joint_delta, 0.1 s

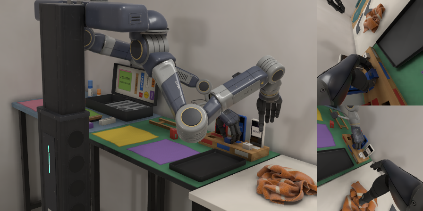R joints 94 53 -58 93 77 -92 -45, 388 -456 204, 0 0 -100, 86 50 0, 96, tips 15 -12 123, 21 106 124, 4 106 125, -13 107 122, -28 104 102. L joints -14 71 -101 42 103 -30 -49, 533 -207 54, 26 -2 -97, 0 100 -2, 27, tips 15 -26 124, 24 -68 125, 6 -68 126, -10 -43 56, -22 -42 51. Torso joints 635. Base. Camera -834 -1268 628, 65 72 -25, 74 -67 2

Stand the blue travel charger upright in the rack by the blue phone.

Rt500500500 L500499500499501500499502t500502500i500499500m500499500r500500500l501501501 B500500500
